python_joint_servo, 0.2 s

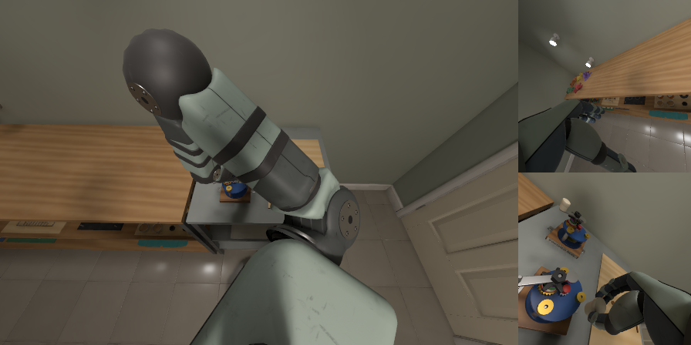R joints 136 -9 3 134 33 0 88, 371 -312 178, 0 0 -100, 18 -98 0, 20, tips 12 22 104, 20 54 106, 5 55 105, -8 36 47. L joints 151 49 52 106 67 -10 -37, 511 278 422, 0 0 -100, -100 0 0, 81, tips 13 10 103, 18 -89 104, 3 -89 105, -11 -90 102. Torso joints 812. Base. Head -54 55. Camera 96 -57 734, 33 -46 -82, -81 -59 0
right.servo_j([2.365, -0.157, 0.055, 2.335, 0.577, 0.006, 1.536])
right.gripper.move(0.020)
right.move_thumb(0.012, 0.022, 0.104)
right.move_index(0.020, 0.054, 0.106)
right.move_middle(0.005, 0.055, 0.105)
right.move_ring(-0.008, 0.036, 0.047)
left.servo_j([2.633, 0.859, 0.912, 1.847, 1.178, -0.168, -0.639])
left.gripper.move(0.081)
left.move_thumb(0.013, 0.010, 0.103)
left.move_index(0.018, -0.089, 0.104)
left.move_middle(0.003, -0.089, 0.105)
left.move_ring(-0.011, -0.090, 0.102)
torso.move(0.812)
base.move(0.000, 0.000, 0.000)
head.move(-0.945, 0.961)

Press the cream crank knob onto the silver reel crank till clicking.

right.servo_j([2.398, -0.188, 0.095, 2.240, 0.565, -0.006, 1.348])
right.gripper.move(0.005)
right.move_thumb(0.013, 0.030, 0.102)
right.move_index(0.019, 0.049, 0.104)
right.move_middle(0.005, 0.052, 0.104)
left.servo_j([2.633, 0.858, 0.913, 1.845, 1.178, -0.169, -0.640])
